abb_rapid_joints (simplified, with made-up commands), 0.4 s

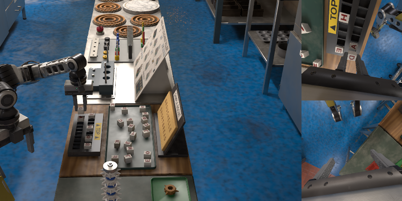R joints 112 14 -87 89 -68 98 -103, 404 -2 230, 0 0 -100, 0 100 0, 110. L joints -55 44 77 130 78 -115 125, 149 491 68, 0 1 -100, -75 -66 -1, 25. Torso joints 325. Base. Camera 1329 -547 1020, -53 68 -51, 78 62 2
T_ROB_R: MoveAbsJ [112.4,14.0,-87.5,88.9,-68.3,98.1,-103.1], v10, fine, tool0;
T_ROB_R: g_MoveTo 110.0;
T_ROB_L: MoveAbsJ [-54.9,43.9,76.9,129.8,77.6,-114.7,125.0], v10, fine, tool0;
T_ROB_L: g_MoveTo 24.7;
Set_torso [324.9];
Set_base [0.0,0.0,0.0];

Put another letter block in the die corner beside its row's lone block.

T_ROB_L: MoveAbsJ [-55.0,42.0,72.9,129.6,74.2,-111.4,124.2], v60, fine, tool0;
T_ROB_L: g_MoveTo 0.0;
Set_base [-0.3,0.0,0.0];
